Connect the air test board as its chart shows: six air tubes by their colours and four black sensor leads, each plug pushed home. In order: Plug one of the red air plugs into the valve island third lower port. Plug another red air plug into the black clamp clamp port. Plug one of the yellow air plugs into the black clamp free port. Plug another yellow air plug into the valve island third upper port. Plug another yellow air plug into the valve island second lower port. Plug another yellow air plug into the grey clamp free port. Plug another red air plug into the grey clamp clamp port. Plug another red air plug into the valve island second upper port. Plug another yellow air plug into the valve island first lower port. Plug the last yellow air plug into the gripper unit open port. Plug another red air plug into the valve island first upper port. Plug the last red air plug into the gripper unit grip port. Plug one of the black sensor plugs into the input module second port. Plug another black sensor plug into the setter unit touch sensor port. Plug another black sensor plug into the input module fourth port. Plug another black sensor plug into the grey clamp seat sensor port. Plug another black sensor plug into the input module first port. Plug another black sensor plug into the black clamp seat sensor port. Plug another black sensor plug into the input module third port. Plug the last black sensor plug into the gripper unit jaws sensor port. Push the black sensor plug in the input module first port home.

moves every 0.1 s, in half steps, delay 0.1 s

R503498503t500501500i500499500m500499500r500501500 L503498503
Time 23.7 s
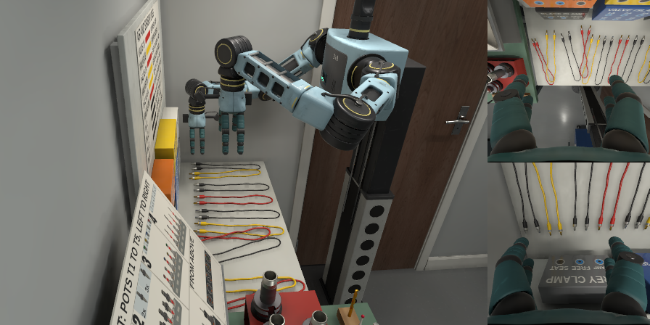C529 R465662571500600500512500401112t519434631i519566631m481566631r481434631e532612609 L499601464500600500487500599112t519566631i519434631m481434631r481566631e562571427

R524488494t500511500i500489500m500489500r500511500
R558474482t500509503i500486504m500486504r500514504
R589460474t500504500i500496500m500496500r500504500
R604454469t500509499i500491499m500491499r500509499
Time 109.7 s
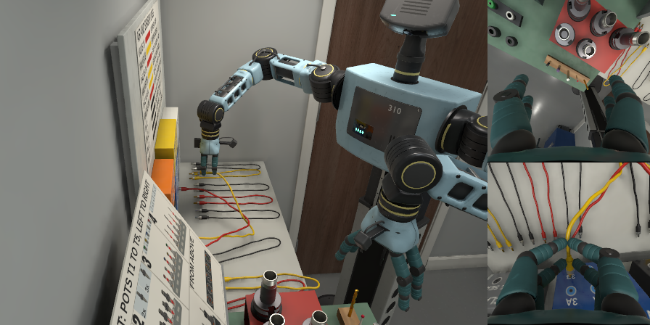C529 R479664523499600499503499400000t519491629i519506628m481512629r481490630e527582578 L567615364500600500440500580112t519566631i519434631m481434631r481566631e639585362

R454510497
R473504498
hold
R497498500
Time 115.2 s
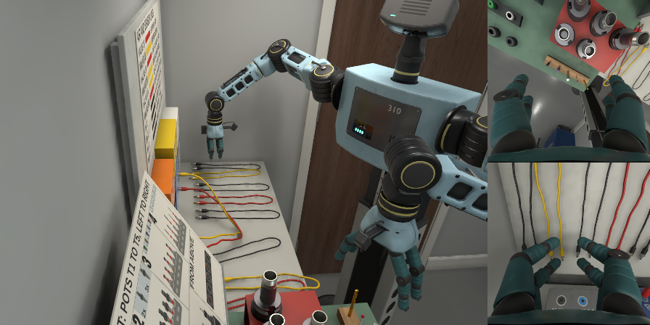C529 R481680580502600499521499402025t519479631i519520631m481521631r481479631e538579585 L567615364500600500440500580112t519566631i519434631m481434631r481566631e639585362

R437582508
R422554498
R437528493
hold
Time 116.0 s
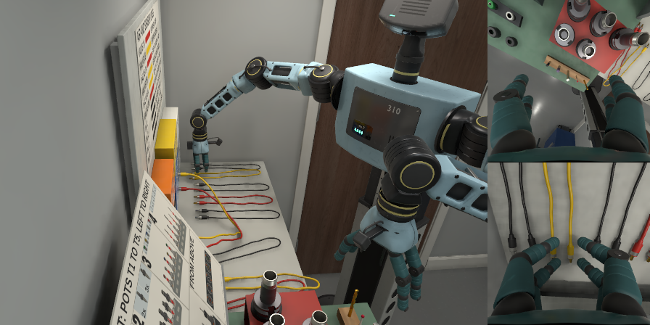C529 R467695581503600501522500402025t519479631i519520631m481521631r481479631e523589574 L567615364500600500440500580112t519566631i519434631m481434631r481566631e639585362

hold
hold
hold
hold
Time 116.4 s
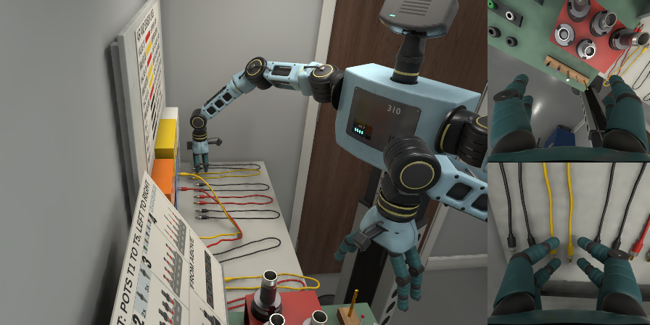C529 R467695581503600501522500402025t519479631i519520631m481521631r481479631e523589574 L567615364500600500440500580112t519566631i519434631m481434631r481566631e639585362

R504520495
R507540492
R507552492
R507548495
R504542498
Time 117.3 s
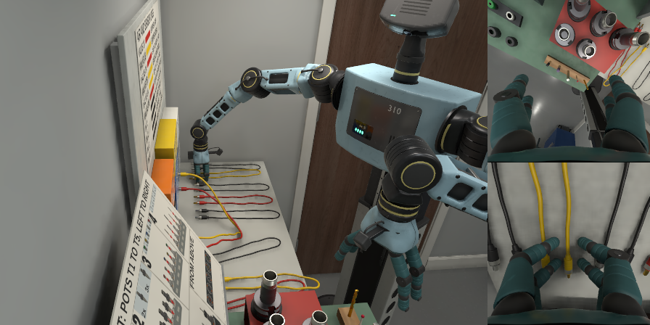C529 R468706580501600501522500402025t519479631i519520631m481521630r481480631e520597567 L567615364500600500440500580112t519566631i519434631m481434631r481566631e639585362

Rt500505500i500496500m500496501r500505501
Rm500491501r500509500
Rt500505500i500496500
Rt500505500i500496500m500495500r500506500
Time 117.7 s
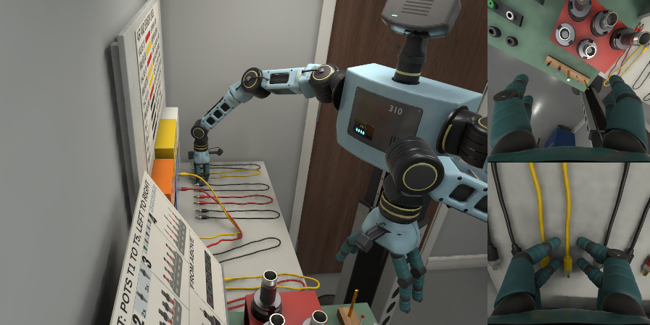C529 R468705580501600501522500403019t519482631i519518631m481520631r481480631e520597568 L567616363500600500440500580112t519566631i519434631m481434631r481566631e639585362

Rt500505500i500496500m500494500r500505500
Ri500496500m500495500
Ri500496500
R502510504
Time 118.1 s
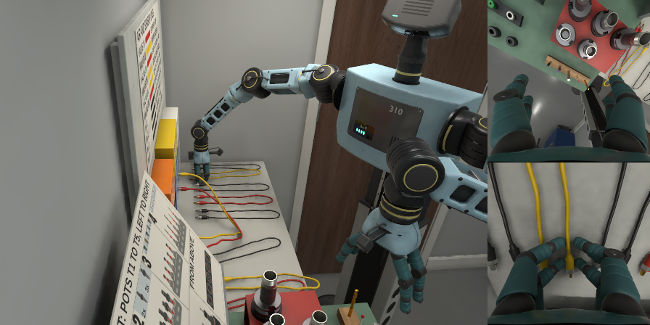C529 R468705579501600500523500403010t519488631i519514631m481517631r481487631e520597568 L567616363500600500440500580112t519566631i519434631m481434631r481566631e639585362

R502504504t500505500i500496500m500494500r500505500
R502500504i500496500
R502492504t500505500i500496500m500496499r500505500
R502480504t500505500i500495500m500498499r500500499
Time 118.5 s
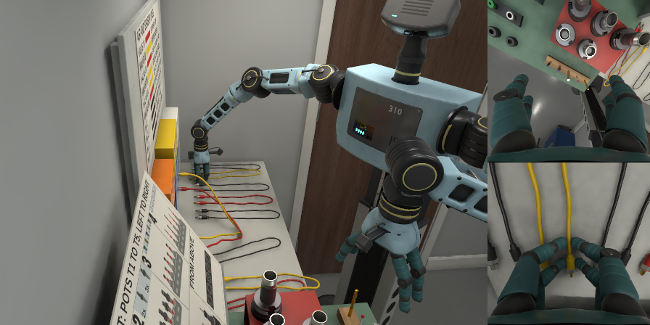C529 R468705579502600500523500403002t519492631i519510631m481516632r481489632e520596568 L567616363500600500440500580112t519566631i519434631m481434631r481566631e639585362

R502466501t500506500i500494500m500499499r500500499
R503468500t500507499
Rt500505499
Rt500509496i500489495m500490497r500510497
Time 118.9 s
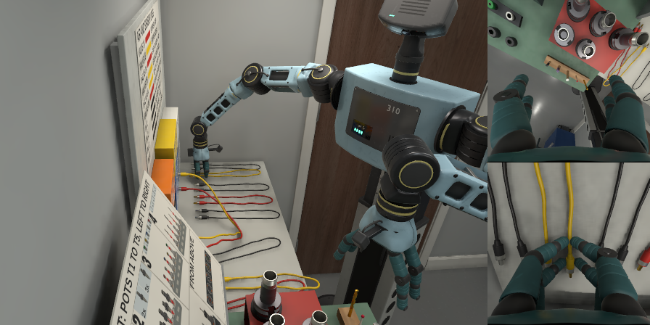C529 R468701580503600501523500403001t519493633i519510633m481516632r481488631e521593571 L566615364500600500440500580112t519566631i519434631m481434631r481566631e639585362

Rt500513493i500481490m500483493r500517493
Rt500517491i500476487m500477490r500522490
hold
hold
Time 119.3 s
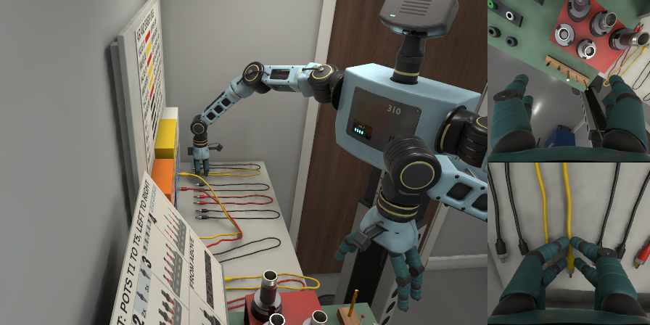C529 R468701580503600501523500403000t519494633i519509633m481515631r481491631e521593571 L567615364500600500440500580112t519566631i519434631m481434631r481566631e639585362

R539482505t500519490i500473485m500475488r500523488
R571464507t500523486i500467479m500469483r500529482
R588436503502502501500t500524485i500466477m500468481r500530480
R583412490503504503500e596432576
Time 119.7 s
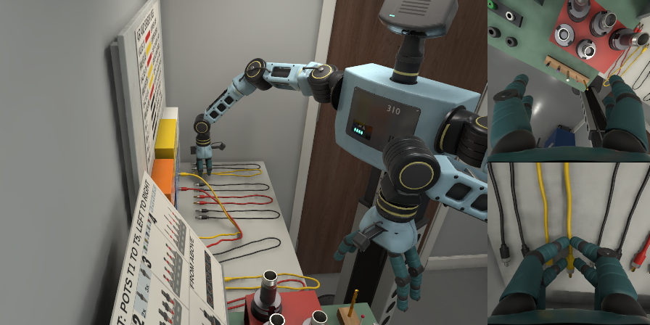C529 R475697581503600501523501403000t519494632i519509632m481514631r481491631e529585579 L566615364500600500440500580112t519566631i519434631m481434631r481566631e639585362

R556384475505506504500e599440563
R531364461506508502500r500530481e591454548
R512358444506508502500e567462530
R502364428506508502500e548472518
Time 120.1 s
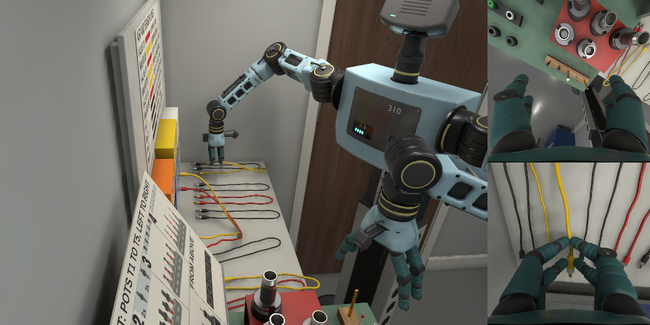C529 R484681577501600504520503402000t519494632i519509632m481514631r481491631e541577587 L567615364500600500440500580112t519566631i519434631m481434631r481566631e639585362

R496388401506506502500
R492412379504506501500t500521488i500469481m500471484r500527484
R487442361504504501500t500517491i500475486m500477489r500521489
R484464351503504500500t500511495i500482491m500483493r500515493
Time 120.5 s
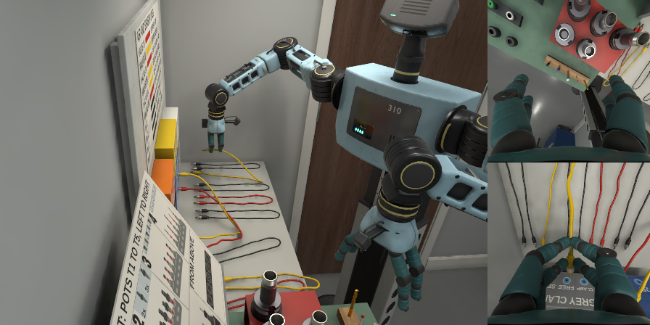C529 R483659559499600508515508401000t519497631i519508632m481514631r481492631e544574588 L567615364500600500440500580112t519566631i519434631m481434631r481566631e639585362

R483476344503504500500t500507497i500488494m500490496r500509496
R482482341t500506498i500489496m500490497r500508497
R483486344502502501500t500506497i500489495
R482494351m500494498r500505498
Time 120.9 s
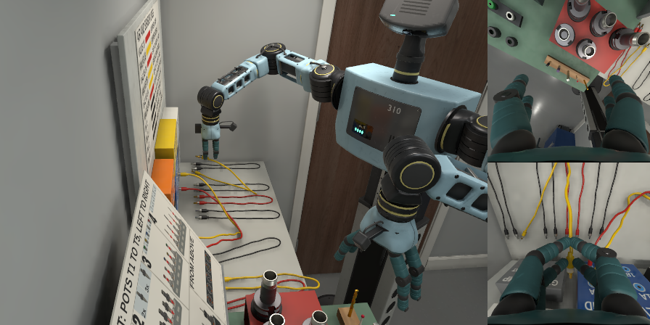C529 R480655536499600510513510401000t519497631i519508632m481510630r481495629e533579582 L567615364500600500440500580112t519566631i519434631m481434631r481566631e639585362

R476522375t500508496i500487494m500494497r500506497
R470552404500502500500t500507496i500485493m500493497r500507497
R468580443t500508496i500484493m500492496r500508496
R471594472t500509496i500483492m500491496r500510496
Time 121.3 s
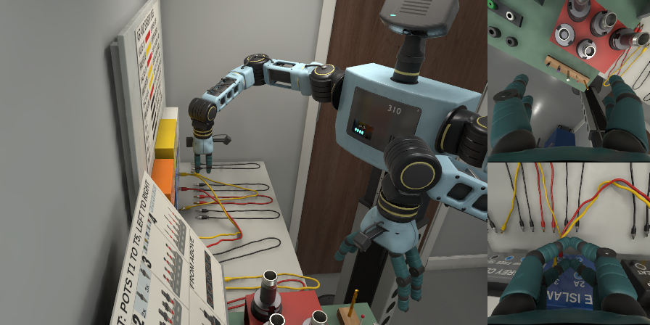C529 R475658513499599511513511401000t519497631i519508632m481508629r481496629e519586569 L567615364500600500440500580112t519566631i519434631m481434631r481566631e639585362

R480592493t500510495i500482491m500489495r500511495
R489584501i500481490m500488494r500512494
R495568503t500511494i500480489m500487494r500512493
R499554504t500512493i500479488m500486493r500514492e493510486
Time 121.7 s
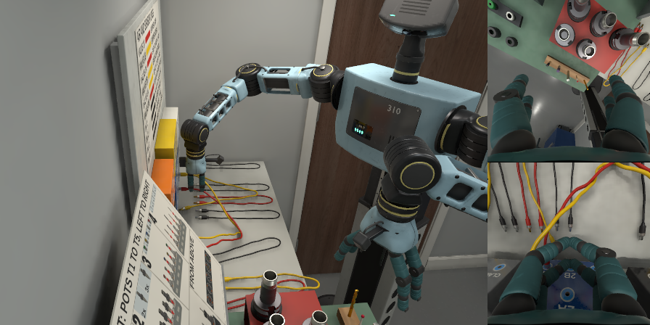C529 R471674509500599511512511401000t519496631i519507632m481508629r481496629e514592561 L567615364500600500440500580112t519566631i519434631m481434631r481566631e639585362

R502532504t499513493i500478488m500485492r500515492
Rt499514493i500477487m500484492r500515491
R503504503t500514492i500476486m500483491r500517490
Rt500515491i500475485m500481490r500518489
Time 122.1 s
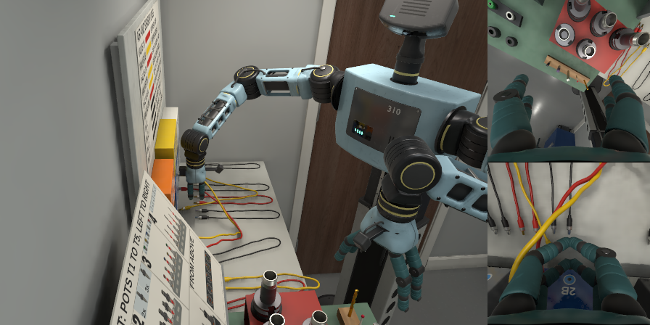C529 R471681510499599510512510401000t519497631i519507632m481508629r481497629e513594559 L567615364500600500440500580112t519566631i519434631m481434631r481566631e639585362

Rt500516491i500474484m500480489
Rt500516491i500473483m500479488r500520488
Rt500518490i500472482r500521487
R502498501t500519490i500471481m500478487r500522486
Rt500520489i500470480m500477486r500523485
R502498504t500520488i500469479m500476485r500523484
Rt500521488i500468479r500524484
Rm500475485
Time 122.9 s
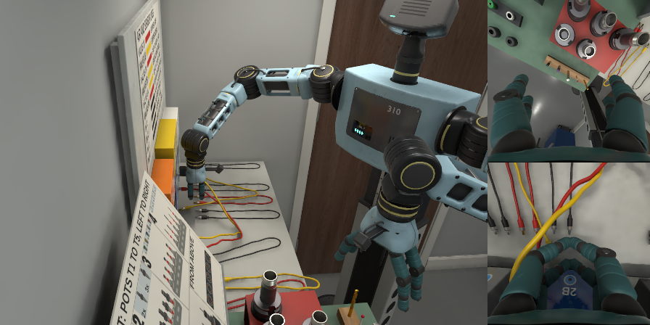C529 R471681510499599510512510401000t519497631i519507632m481507629r481497629e513594560 L567615364500600500440500580112t519566631i519434631m481434631r481566631e639585362

hold
hold
R511484502t500517489i500471481m500478486r500520486
R521468503t500504496i500487491m500491495r500506495
R526440504t500488500i500506498m500507501r500489501
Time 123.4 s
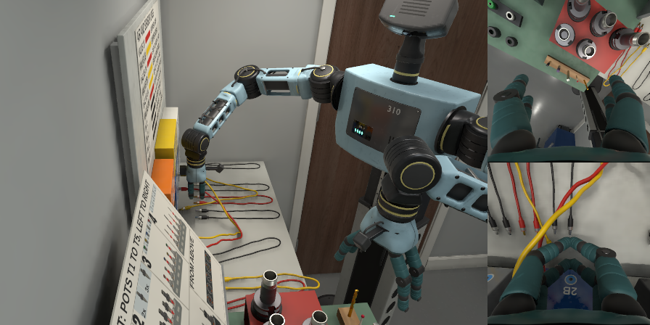C529 R472679510499599510512510401000t519497630i519507632m481507629r481497629e514593561 L567615364500600500440500580112t519566631i519434631m481434631r481566631e639585362

R527416505t500483500i500514499m500513502r500483502
R527396505t500485501m500513502
R533388513
R555398535498498499500
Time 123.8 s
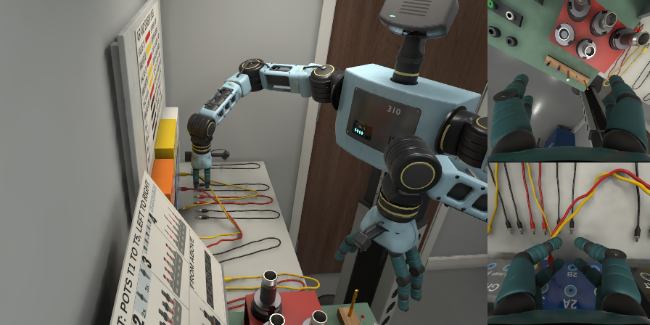C529 R476663511498599510512510401022t519481631i519519631m481519631r481482631e518587568 L567615364500600500440500580112t519566631i519434631m481434631r481566631e639585362

R576416562496496499500
R588446593491494498500
R588474615490492496500
R579510617490492496500
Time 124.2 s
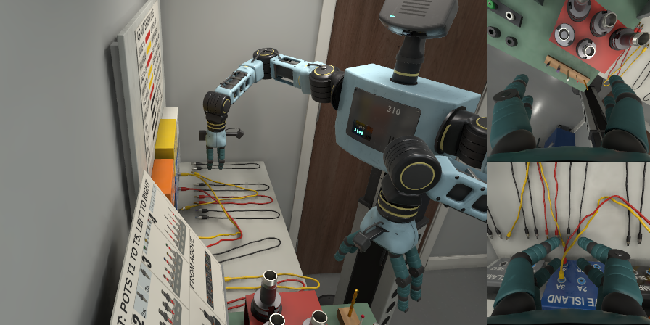C529 R488652522498600507515507401025t519480631i519521631m481520631r481480631e528581579 L567615364500600500440500580112t519566631i519434631m481434631r481566631e639585362

R565542605490492496500
R545570576493494496500e557482523
R529590549t500505500i500496500m500496500r500504500
R516598527
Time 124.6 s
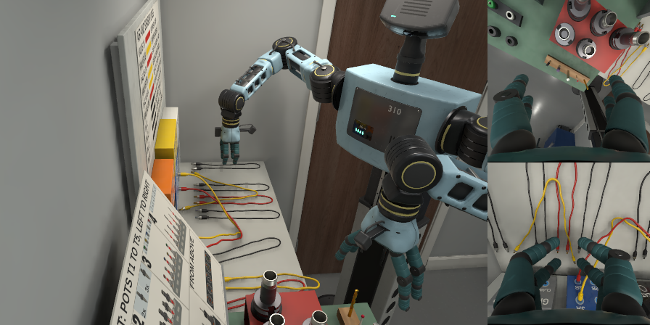C529 R498660539499600501519501402025t519480631i519521631m481520631r481480631e546573588 L567615364500600500440500580112t519566631i519434631m481434631r481566631e639585362

R510602516m500496500r500504500
R508602512t499500500i500499500m500499500r500501500
R508600509t500505498i500493498m500492498r500508498
R508600509499500502500t500501500i500498500m500498500r500501500
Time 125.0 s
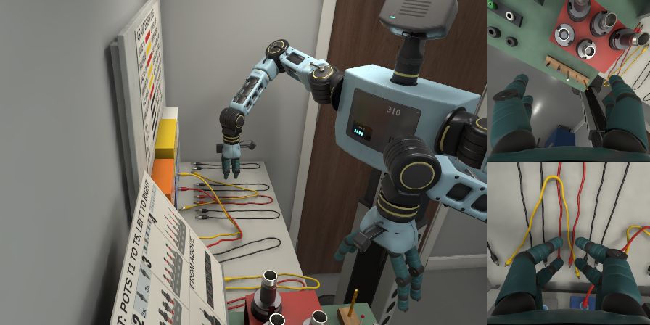C529 R499678542500600501519501402017t519484631i519517631m481517631r481483631e541576587 L567615364500600500440500580112t519566631i519434631m481434631r481566631e639586362

R506594508t500506498i500491497m500491497r500509497
R506566505499498502500t500498501i500502501m500501501r500498501
Ri500501501m500502501
hold
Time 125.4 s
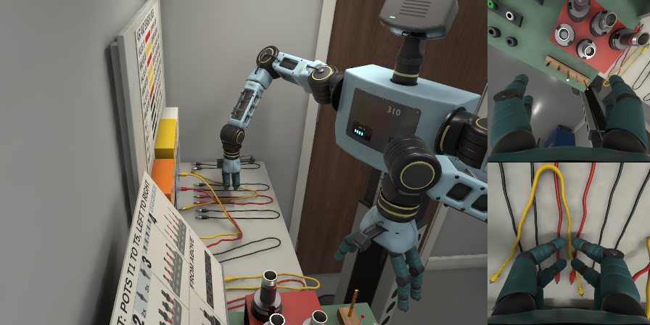C529 R500693543500600500520500402011t519486630i519513630m481512630r481487630e533582582 L566615364500600500440500580112t519566631i519434631m481434631r481566631e639586362

hold
hold
hold
R504520498
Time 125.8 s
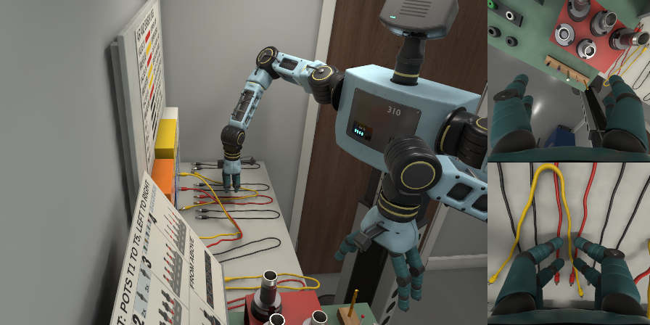C529 R500693543500600500520500402014t519485631i519515631m481514631r481485631e533582582 L567615364500600500440500580112t519566631i519434631m481434631r481566631e639586362

R507540498500498500500
R510550498
R507546498500498500500
R506538500
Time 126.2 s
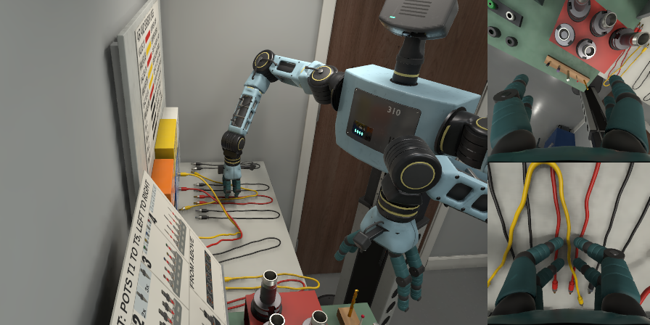C529 R501700542500600500521500402014t519485631i519515631m481514631r481485631e530584580 L567615364500600500440500580112t519566631i519434631m481434631r481566631e639586362

R503532500
R502520501
Rt500505500i500496500m500495500r500504500
Rm500497501
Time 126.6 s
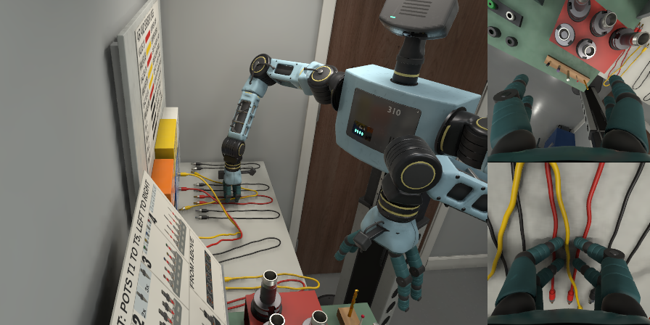C529 R501704542500600500521500402013t519486631i519514631m481513630r481485631e528587578 L567615364500600500440500580112t519566631i519434631m481434631r481566631e639586362

Ri500496500r500505500
Rt500505500i500496500m500502500r500505500
Rt500505500i500496500m500503500r500505500
Rt500505500i500496500r500505500
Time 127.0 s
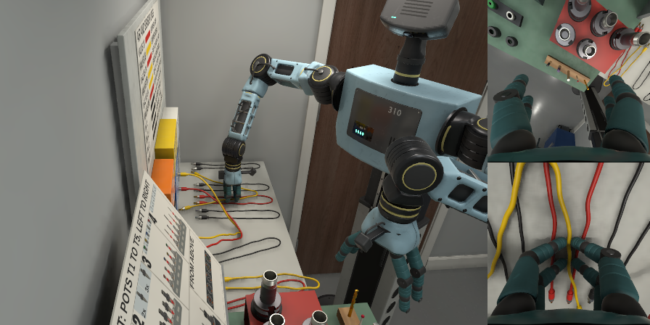C529 R501705542499600499521500402004t519491631i519511631m481513630r481491631e528587578 L567615363500600500440500580112t519566631i519434631m481434631r481566631e639586362

Rt500506500i500495500m500502501r500505500
Rt500507499i500494499m500503501r500505500
Rt500506499i500495499r500505500
Rt500503498i500497498r500506499
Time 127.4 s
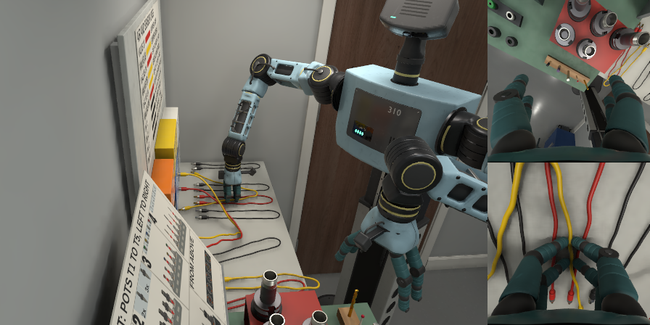C529 R501705542499600500521500402003t519493633i519511633m481514630r481495632e528587578 L567615364500600500440500580112t519566631i519434631m481434631r481566631e639586362

Rt500509496i500489495m500496499r500507496
Rt500513493i500481491m500488496r500514492
Rt500517491i500476488m500482493r500519488
hold
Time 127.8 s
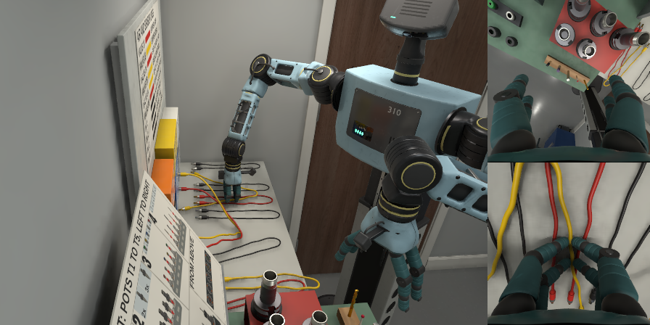C529 R501705542500600500521500402002t519493632i519511632m481514629r481496631e528587578 L567615364500600500440500580112t519566631i519434631m481434631r481566631e639586362

hold
R510482504
R520462507500500500500
R540452512
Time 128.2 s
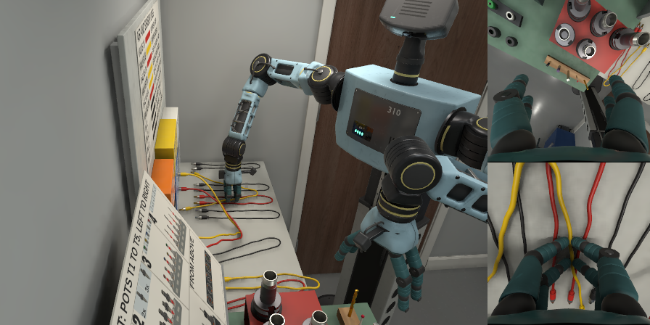C529 R502702543500600500521500402002t519493632i519511632m481513629r481496631e529585579 L566615364500600500440500580112t519566631i519434631m481434631r481566631e639586362

R561454519
R578462523
R584464526e555460532
R577454533500502500500
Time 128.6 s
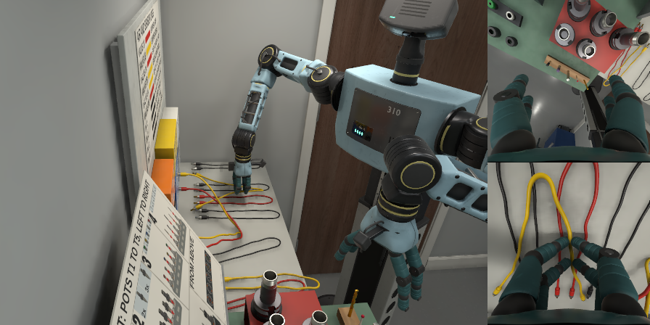C529 R512696546499600500521500402002t519493632i519511632m481513629r481496631e535580583 L567615364500600500440500580112t519566631i519434631m481434631r481566631e639586362

R565438541498504499500
R545424555498506499500
R523416571501510498500
R502430589501514498500e578432508
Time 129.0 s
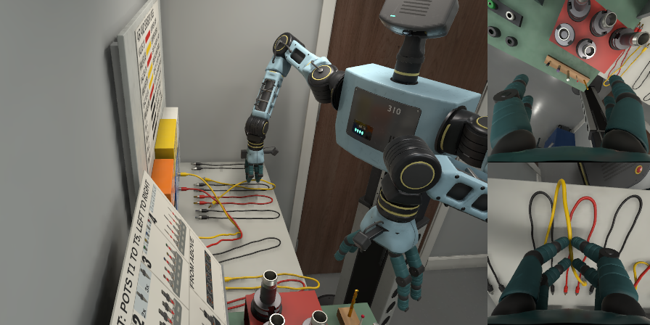C529 R522683555499600499518500402002t519493632i519511632m481513629r481496631e552566589 L567615364500600500440500580112t519566631i519434631m481434631r481566631e639585362

R487452609501518498500e560452502
R474480621500522500500e537476500
R468502624500522500500e519498503
R466530609500520500500
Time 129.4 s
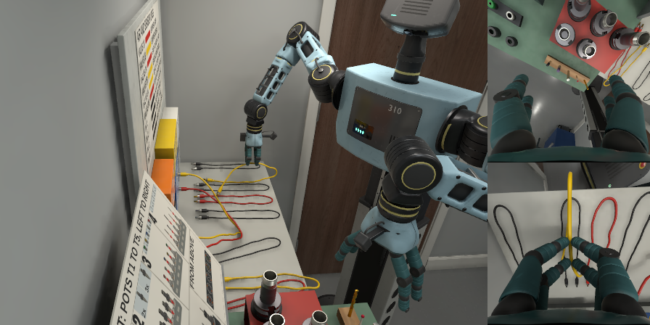C529 R519678572500600500508500400002t519493632i519511632m481513629r481496631e559560590 L567615364500600500440500580112t519566631i519434631m481434631r481566631e639585362

R468556589500516500500
R471578557
R474588530
R478588513
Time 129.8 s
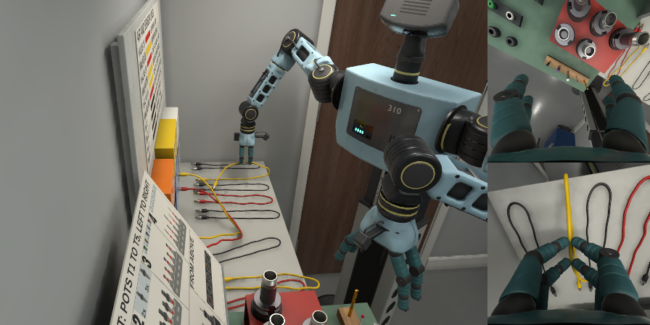C529 R513690586500600499499499400001t519493632i519511632m481513629r481496631e552569590 L567615364500600500440500580112t519566631i519434631m481434631r481566631e639585362

R483582504
R489570501
R492556501r500518489
R494534500t500510494i500484492m500489496r500510493
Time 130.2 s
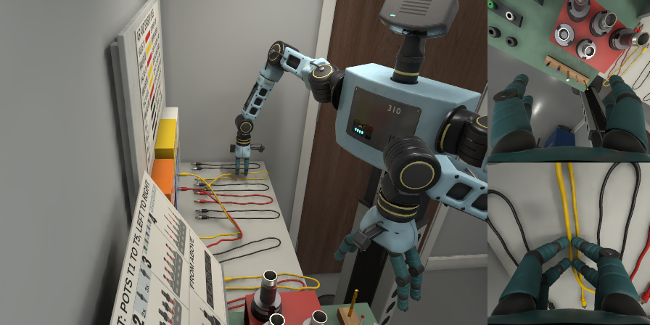C529 R510702587501600499499499400001t519493632i519511632m481513629r481496631e544576588 L567615364500600500440500580112t519566631i519434631m481434631r481566631e639585362

Rt500496498i500498497m500500499r500495498
R501504498502500501500t500487499i500508499m500507501r500485500
R503500500t500486500i500511500m500509502r500484501
Rt500487500i500512500m500510502r500486501
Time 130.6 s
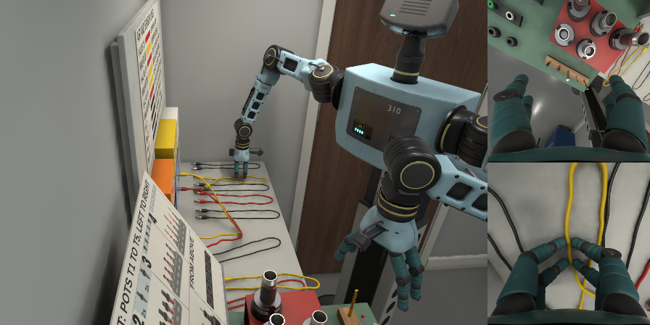C529 R510705587500600500499500400016t519483631i519515631m481516630r481486631e540580586 L567615364500600500440500580112t519566631i519434631m481434631r481566631e639585362

Rt500495500i500506500m500505501r500493500
Rt500499500i500502500r500498500
Rt500502500m500499500
Rm500499500
R503494500
R503480500
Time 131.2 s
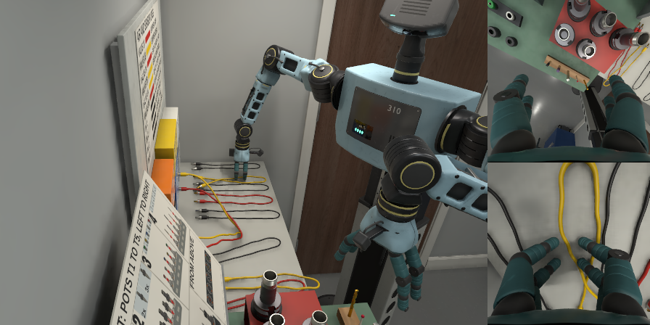C529 R510705586500600500499500400026t519479631i519521631m481521631r481479631e540579586 L567615364500600500440500580112t519566631i519434631m481434631r481566631e639585362

R503460500
R503438500
R503428500
R503444500
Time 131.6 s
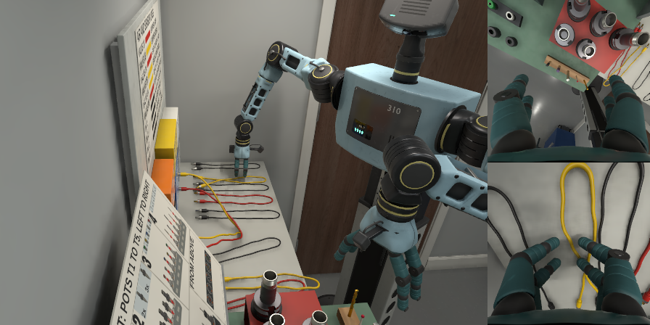C529 R510699587500600500499500400025t519480631i519521631m481520631r481479631e544576588 L567615364500600500440500580112t519566631i519434631m481434631r481566631e639585362

hold
hold
hold
hold
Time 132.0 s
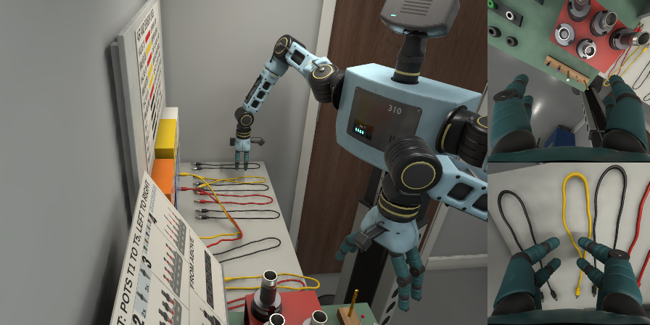C529 R510693586500600500499500400025t519480631i519521631m481520631r481479631e549572589 L567615364500600500440500580112t519566631i519434631m481434631r481566631e639585362

hold
R497518492500464500500t500502499i500497499m500497499r500504499
R490538484500432500500t500506498i500491497m500491497r500509497
R489550482500424500500t500502499i500496499m500497499r500504499
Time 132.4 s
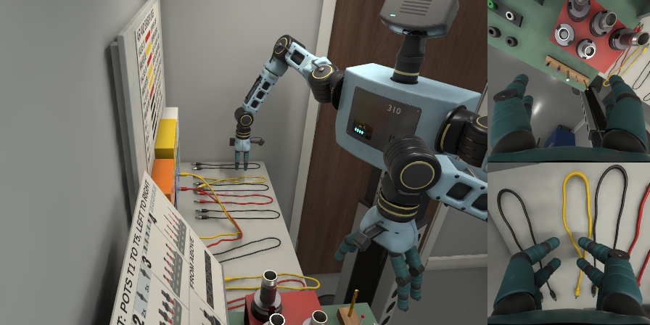C529 R510693586500600500504500400025t519480631i519521631m481520631r481480631e548572589 L567615364500600500440500580112t519566631i519434631m481434631r481566631e639585362

R491550486500440500500t500506498i500491497m500491497r500509497
R497546492500464500500t500498502i500503502m500504502r500496502
R500538497
R503524500t500496502r500494502
